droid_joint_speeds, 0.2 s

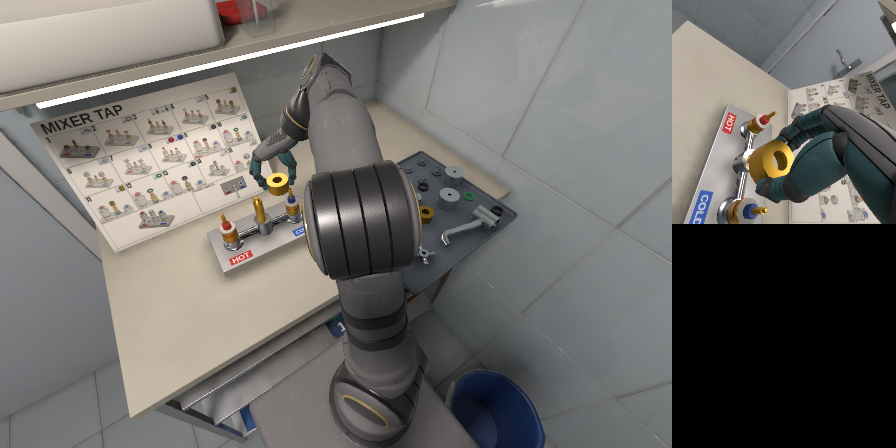R joints -26 10 -53 95 45 82 -97, 443 -43 185, 0 0 -100, 47 88 0, 36, tips 12 12 105, 20 61 105, 5 60 106. Torso joints 463. Base. Head -34 50. Camera 3 115 591, 53 -36 -76, -56 -83 0

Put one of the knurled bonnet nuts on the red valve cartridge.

[-0.01, 0.37, 0.12, -0.40, 0.19, 0.44, -0.35, 0.74, 0.000, 0.000, 0.000, 0.000, 0.000, 0.000, 0.000, 0.000, 0.000, 0.000, 0.000, 0.000, 0.00, 0.00, 0.00]
